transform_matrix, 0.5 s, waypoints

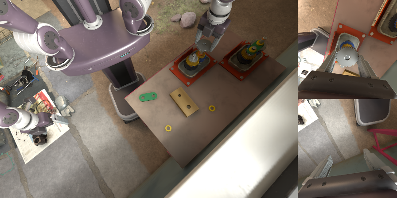R 284 -362 861, 0 0 -100, 0 100 0, 94. L 268 406 966, 1 0 -100, 90 43 0, 63. Base. Camera 567 42 1453, -34 7 -94, 42 91 -8
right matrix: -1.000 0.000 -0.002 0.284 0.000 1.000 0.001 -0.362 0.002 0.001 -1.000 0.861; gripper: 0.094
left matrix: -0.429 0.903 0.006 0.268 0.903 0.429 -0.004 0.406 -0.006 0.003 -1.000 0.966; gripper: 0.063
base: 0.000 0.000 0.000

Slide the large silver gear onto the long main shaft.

right matrix: -1.000 0.000 -0.001 0.284 0.000 1.000 0.001 -0.362 0.001 0.001 -1.000 0.861
left matrix: -0.429 0.903 0.006 0.268 0.903 0.429 -0.003 0.407 -0.006 0.004 -1.000 0.932; gripper: 0.053
